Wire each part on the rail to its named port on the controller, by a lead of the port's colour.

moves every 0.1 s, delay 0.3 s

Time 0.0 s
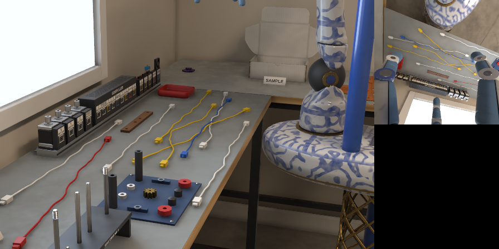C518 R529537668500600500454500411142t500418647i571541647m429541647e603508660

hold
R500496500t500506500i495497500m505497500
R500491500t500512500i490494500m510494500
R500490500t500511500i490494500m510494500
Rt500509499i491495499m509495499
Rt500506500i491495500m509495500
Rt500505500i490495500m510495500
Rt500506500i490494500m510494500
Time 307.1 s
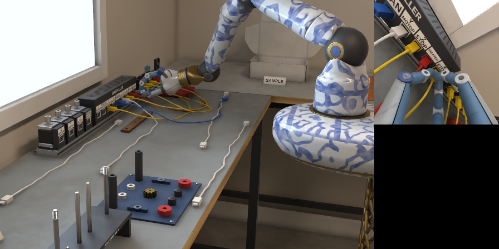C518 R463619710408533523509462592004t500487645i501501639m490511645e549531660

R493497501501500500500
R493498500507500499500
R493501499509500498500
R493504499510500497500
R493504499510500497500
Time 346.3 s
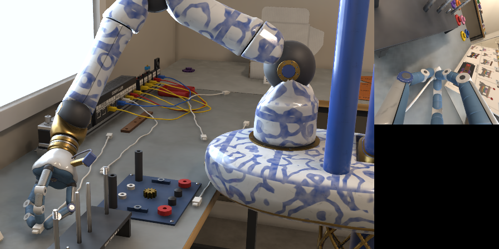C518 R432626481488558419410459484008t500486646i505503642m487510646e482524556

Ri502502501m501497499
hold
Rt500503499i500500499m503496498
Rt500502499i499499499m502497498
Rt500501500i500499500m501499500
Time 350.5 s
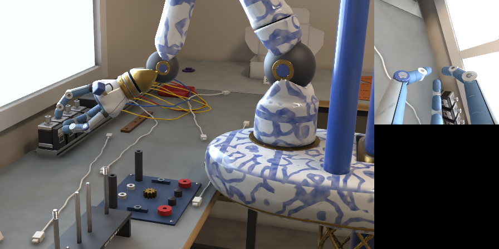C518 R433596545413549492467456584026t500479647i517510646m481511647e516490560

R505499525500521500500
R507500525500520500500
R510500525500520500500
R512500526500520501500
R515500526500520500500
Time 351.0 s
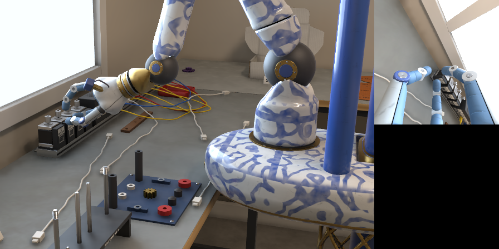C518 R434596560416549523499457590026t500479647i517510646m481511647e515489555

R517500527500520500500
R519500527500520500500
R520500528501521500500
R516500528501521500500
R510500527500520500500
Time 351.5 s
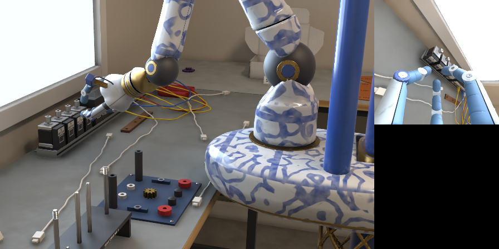C518 R442596574429549550530457585026t500479647i517510646m481511647e515489551

R506500527500520500500
R503500527500520500500
R501501527500520500500
R500505528500519500500
R498515529499518499500
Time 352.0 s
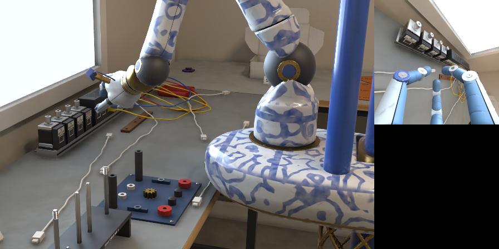C518 R450596589452549572558456569026t500479647i517510646m481511647e513490551

R494526529498516499500
R491536529497515499500
R489542529496513499500
R490541526495512500500
R492537522496511500500
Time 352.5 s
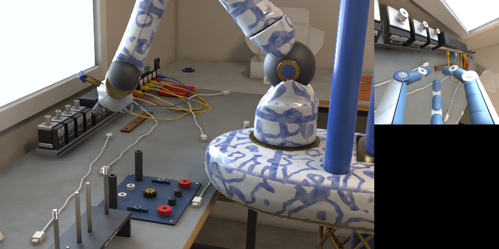C518 R449604605478551583577457547026t500479647i517510646m481511647e503498555

R496525515497509500500
R498516508498506500500
R499507503
hold
hold
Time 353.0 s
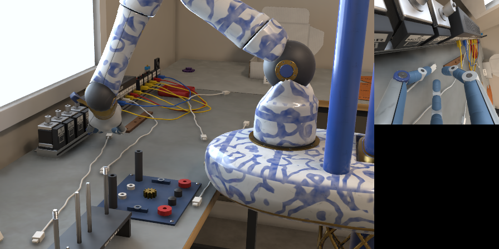C518 R446622616495557582585459533026t500479647i517510646m481511647e489515563

hold
hold
R500501504
R499503508500501500500
R499506511
R499508511499501500500
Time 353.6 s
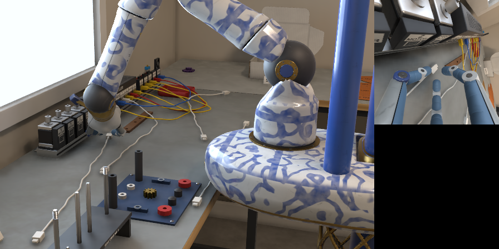C518 R446623616496557582585459533026t500479647i517510646m481511647e488516564

R499509509
R500510505500501500500
R500509502
R500505501
hold
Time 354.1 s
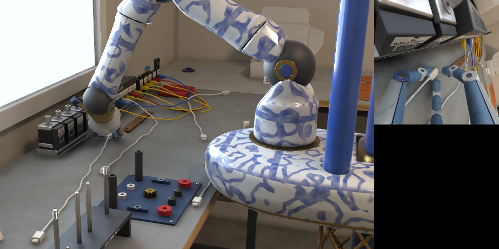C518 R446627621497558582586459532026t500479647i517510646m481511647e487519566

R501503501t500498501
Rt500497501
Rm499498500
Rt500500501i499499500m501497500
R501504500t500503501i497498500m503496500
Rm503497500
R501504501t500501500i497498499m502497499
R501504501t500502498i494496497m506494496
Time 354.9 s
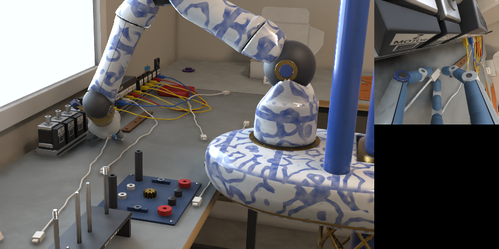C518 R446629622497557582586459531022t500482646i517510646m484511646e486521566

Rt500505497i491495495m510492494
Rt500504498m509492495
R501500500t500504499
R502496500m507491496
R501488500m506491496
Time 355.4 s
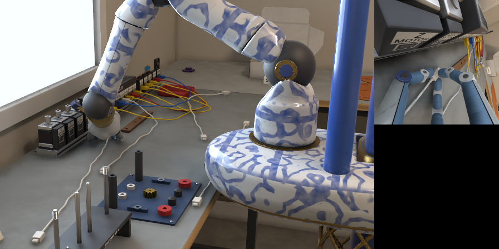C518 R446630622497557582586459531011t500486644i509505643m488510645e486522566

R500480500i501500501m503493497
R500477500t500503499i504502503m499495499
R501480500t500502499i505503503m497495500
R500487500
Rm501496499
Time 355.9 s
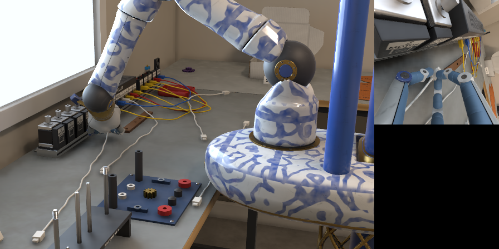C518 R446624622498557582586459531010t500484645i507504642m489510645e488518566

hold
Rm504497498
hold
hold
R503499502500497500500t500504498i498499499m505495497
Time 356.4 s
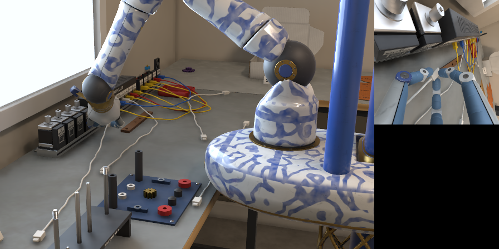C518 R446619622498557582586459531015t500484646i511506644m485508646e490514566

R506498503501494500500t500505498i497498499m506495497
R510497504501489501500
R513497505502484501500
R517497506502481501500
R518496507501481501500e517486512
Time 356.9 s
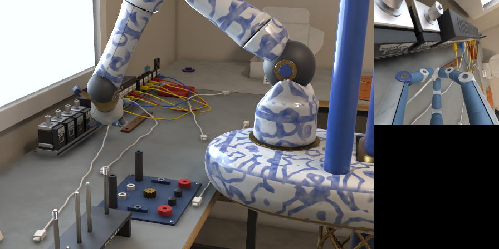C518 R447619622493557582584459536013t500484645i509505644m487509646e491513566

R518496507501481501500
R517496508501480501500t500505498m505494497
R514496509501480501500
R509495512501480501500
R500494518499480501500t500506497i498499498m506493496
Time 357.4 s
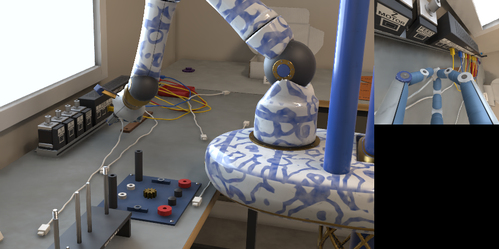C518 R455617625465554576568459560011t500484645i508505643m487509646e499506569

R492493523498479500500t500508497i496498498m508492496
R487494525497479499500t500509496i495497497m510491494
R485496524497480498500t500510495i495497497m511490493
R485501519498480497500t500510495i495497497m512488492
R486506513498480497500m511487492
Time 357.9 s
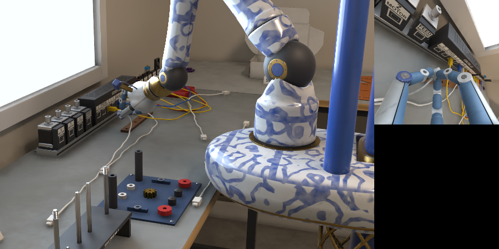C518 R456615633440555559543460581009t500485645i506503642m487509646e510502581

R488509509498480497500i498499499
R489509507498482498500
R492508505498486498500
R494506503499490499500
Rt500508496i501501500m507487494
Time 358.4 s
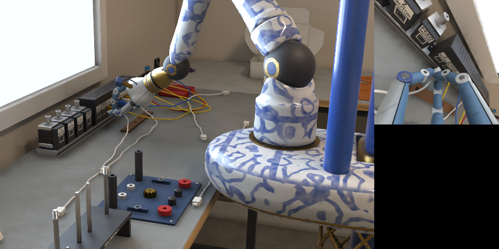C518 R449617640427560533511463592005t500486645i502501640m489510645e521505595

Rt500506497i503502502m505489496
hold
Rt500505498i504502503m503491497
Rt500504499i504503503m502492498
hold
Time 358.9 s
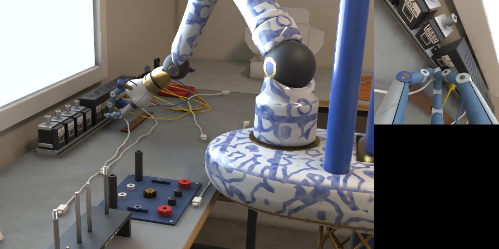C518 R447619641425562524500464593007t500485645i504502640m488509646e525509602

Ri502501501
hold
R499500500500499499500
R495499500502498498500
R491498500503497497500
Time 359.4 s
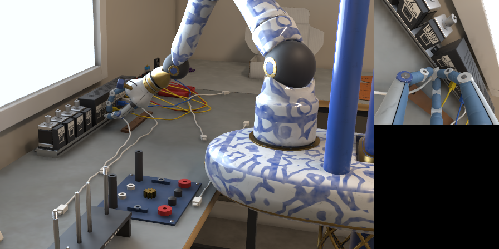C518 R447619641425561524500464593012t500484646i508505644m486508647e525509602

R490499500
R492499501501499499500m505495497
R495499501
R496499499
R498500501
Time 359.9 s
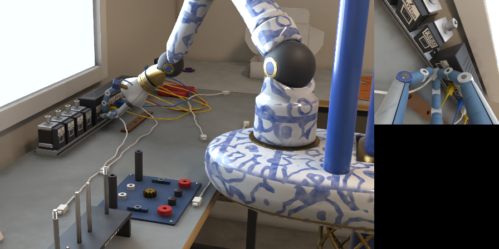C518 R443619641426563523496462592012t500484646i508505644m486508647e524509601

R498501503t500506497i499500499
R497501502t500507496i498499498m507493495
Rt500508496i496498498m509493495
R497501500496500501500t500509496i496497498m510492494
R496502502494500502500t500510495i495497497m512491493
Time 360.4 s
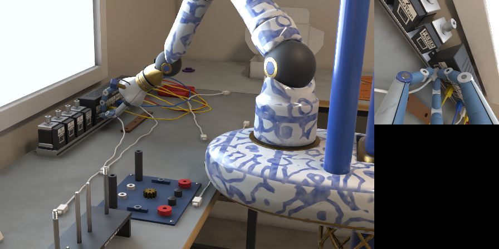C518 R442619642426563523496461592011t500484646i508505643m486508646e523510601

R497501502498500501500t500511495i495497497m513489492
R498499500504500499500
R498498499505500499500i498499499m511488493
R498499500
hold
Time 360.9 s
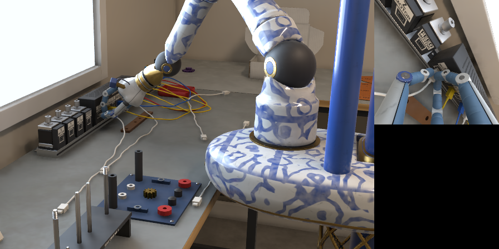C518 R441619641426564522496463593005t500486645i501501639m488509645e524511603

hold
hold
hold
R499501500501500507500t501511494i499499499m512487492
R500502500501500513500t501512494i498499498m513486491
R501503500501500517500
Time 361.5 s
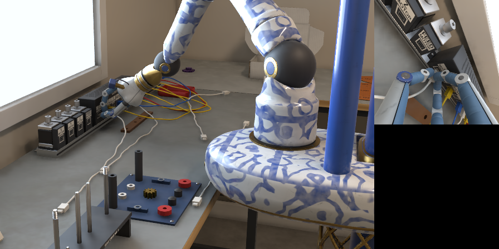C518 R441619641426563523496461592004t500486645i501500639m488509646e523510601

R501502500501500518500
R501502500501500518500
R501502500500500517500
R500503501495500512500
R499504502492500507500
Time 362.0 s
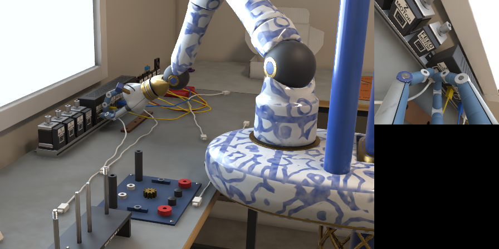C518 R442619641415547524504460592004t500486645i500500638m488509645e524516607

R498500501
R497497500502500500500
R496498499510500497500
R495503499515500496500
R495501500
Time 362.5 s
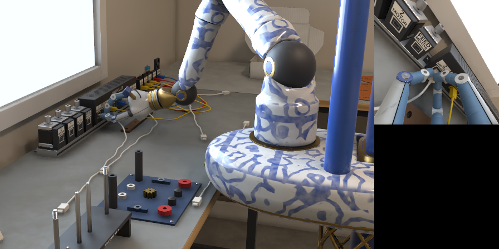C518 R442620641408532522511468594004t500486645i500500638m488509645e527524613

R495497501500500500500
R496499501493500502500
R496503502490500503500t501512494m512485491
R496502502495499502500
R496498501501499500500
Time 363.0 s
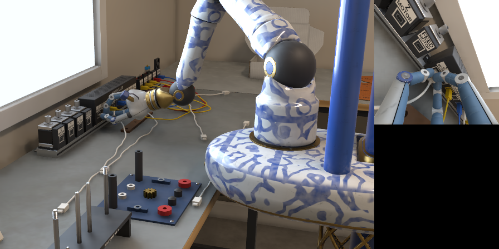C518 R442619641409533526510457590004t500486645i500500638m488509645e525523612

R496497500503500499500
Rt501512494m511485492
hold
hold
R496502501496500502500
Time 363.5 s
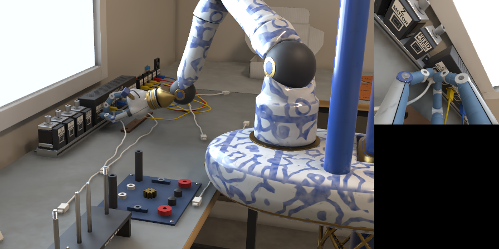C518 R441619642409533524510461591004t500486645i500500638m488509645e525523612

R496504502492500502500
R496501502495500501500
R495498501502500500500t501512494i498499499m510484492
R495498500507500499500
R495501500510499498500
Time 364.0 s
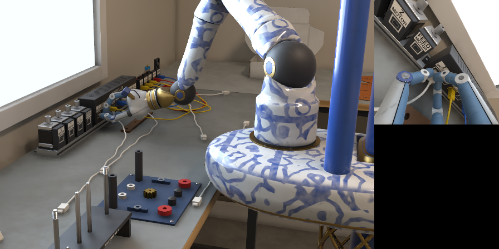C518 R442620642408532523511466593004t500486645i500500638m489509645e526524613

R495503499511499497500
R495503499510500497500
R495499500505500499500
R496496501499500501500
R496497501494500502500
